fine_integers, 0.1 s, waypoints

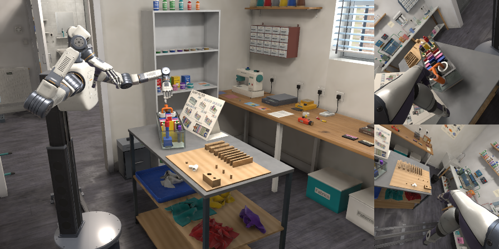R 318 -421 526, 0 0 -100, 100 0 0, 96, tips 15 -12 123, 21 106 124, 4 106 125, -13 107 122, -28 104 102. L 523 511 203, 0 0 -100, -15 99 0, 62, tips 15 6 125, 15 -97 126, 7 -43 74, -10 -40 66, -22 -40 59. Base. Camera 720 -1989 869, -1 95 -33, 100 1 -1
31834,-42137,52567,-22212,-22208,11,9600,1496,-1205,12306,2111,10566,12424,396,10633,12532,-1254,10669,12162,-2813,10437,10222,52336,51105,20286,2344,-31310,20,6154,1498,634,12458,1496,-9722,12626,663,-4318,7371,-1003,-4007,6610,-2163,-3957,5949,0,0,0

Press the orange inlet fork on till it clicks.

31916,-42127,52569,-22211,-22208,9,9600,1492,-1200,12307,2112,10562,12425,393,10631,12533,-1256,10666,12164,-2814,10435,10224,52536,51107,20086,2489,-31326,-100,6147,1505,623,12462,1494,-10022,12537,664,-4319,7382,-1004,-4007,6616,-2065,-3859,5943,-15,15,7
